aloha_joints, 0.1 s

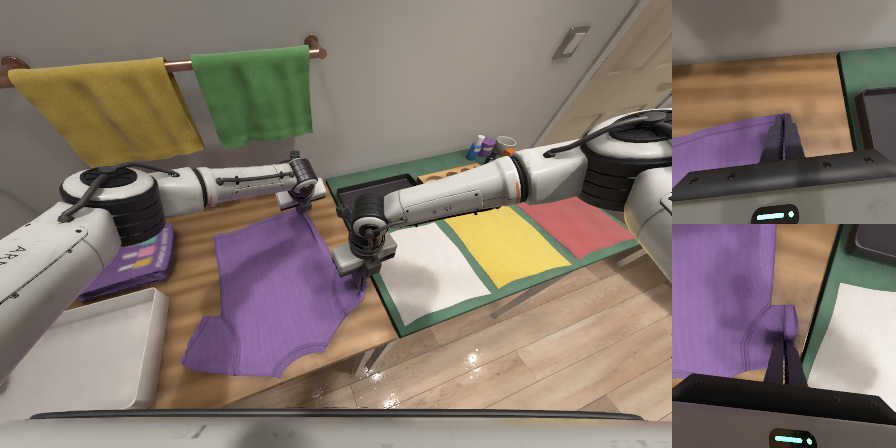R joints 92 17 -119 99 -94 62 60, 406 -60 795, 1 -1 -100, 38 -92 1, 4. L joints 78 10 -105 58 59 -61 -96, 665 115 798, 45 15 -88, 37 -93 4, 5. Torso joints 374. Base. Head 0 50. Camera 146 0 1339, 64 0 -76, 0 -100 0
[1.368, 0.181, -1.835, 1.011, 1.035, -1.068, -1.667, 0.04, 1.601, 0.299, -2.082, 1.733, -1.636, 1.077, 1.053, 0.03, 0.374, 0.000, 0.000, 0.000, 0.001, 0.872]

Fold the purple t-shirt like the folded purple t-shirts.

[1.360, 0.178, -1.837, 0.997, 1.040, -1.064, -1.675, 0.05, 1.593, 0.296, -2.083, 1.726, -1.634, 1.073, 1.048, 0.05, 0.373, 0.000, 0.000, 0.000, 0.001, 0.871]
